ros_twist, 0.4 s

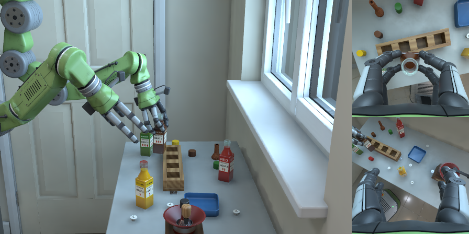R 581 -103 303, 43 45 -78, 71 -70 -1, 126, tips 18 -74 147, 18 74 147, -18 74 147, -18 -74 147. L 563 263 165, 36 2 -93, 4 -100 -1, 35, tips 18 24 145, 18 -26 146, -18 -26 146, -18 25 146. Base. Camera 1004 -1178 719, -24 92 -32, 97 26 1

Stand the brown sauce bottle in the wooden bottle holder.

right_twist: {linear: {x: 0.000, y: -0.001, z: 0.000}, angular: {x: 0.00, y: 0.00, z: 0.00}}
right_gripper: {position: 0.126}
right_thumb: {thumb_x: 0.000, thumb_y: 0.000, thumb_z: 0.000}
right_index: {index_x: 0.000, index_y: 0.000, index_z: 0.000}
right_middle: {middle_x: 0.000, middle_y: 0.000, middle_z: 0.000}
right_ring: {ring_x: 0.000, ring_y: 0.000, ring_z: 0.000}
left_twist: {linear: {x: 0.015, y: -0.129, z: -0.012}, angular: {x: 0.00, y: -0.10, z: 0.49}}
left_gripper: {position: 0.020}
left_thumb: {thumb_x: 0.000, thumb_y: 0.000, thumb_z: 0.000}
left_index: {index_x: 0.000, index_y: 0.000, index_z: 0.000}
left_middle: {middle_x: 0.000, middle_y: 0.000, middle_z: 0.000}
left_ring: {ring_x: 0.000, ring_y: 0.000, ring_z: 0.000}
cmd_vel: {linear: {x: 0.000, y: 0.000}, angular: {z: 0.000}}
